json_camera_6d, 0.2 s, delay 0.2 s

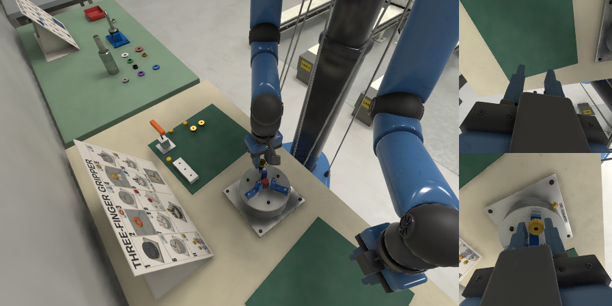R 100 24 749, 6 57 82, 92 -35 18, 30. L 271 230 484, 4 57 82, -26 -78 56, 35. Base. Camera 763, -5 -57 -82
{"right": {"position": [0.100, 0.024, 0.749], "rotation": [-0.394, -0.740, 0.546, 0.918, -0.352, 0.185], "gripper": 0.030}, "left": {"position": [0.271, 0.230, 0.484], "rotation": [-0.965, 0.236, -0.113, -0.258, -0.784, 0.564], "gripper": 0.035}, "base": [0.000, 0.000, 0.000]}

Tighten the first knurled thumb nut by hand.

{"right": {"position": [0.099, 0.024, 0.749], "rotation": [-0.960, -0.199, 0.198, 0.276, -0.799, 0.535], "gripper": 0.030}, "left": {"position": [0.271, 0.230, 0.484], "rotation": [-0.965, 0.236, -0.113, -0.258, -0.784, 0.564], "gripper": 0.035}, "base": [0.000, 0.000, 0.000]}
